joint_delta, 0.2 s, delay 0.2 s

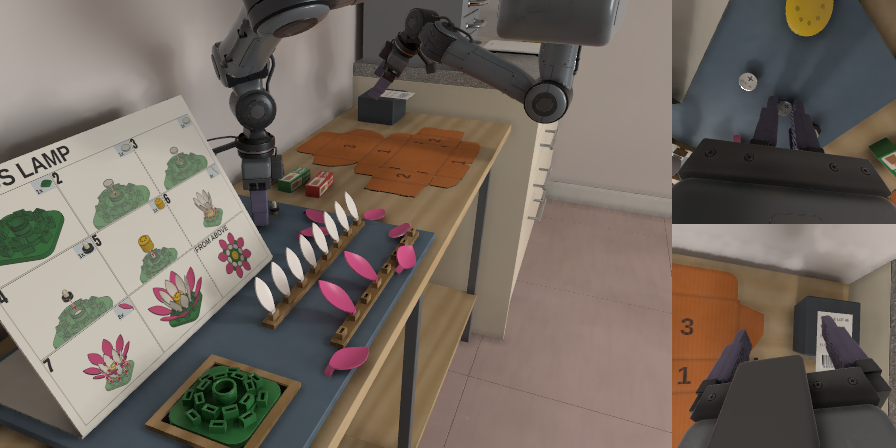R joints -5 3 -1 123 28 -80 -50, 494 -309 133, 60 -11 -79, 27 -90 33, 94. L joints 79 57 -108 100 -64 -11 -14, 429 342 32, 0 0 -100, 57 -82 0, 19. Torso joints 436. Base. Camera -158 1121 512, 43 -78 -46, -88 -48 0

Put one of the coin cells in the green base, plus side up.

L516510509525476503516497 B500500500
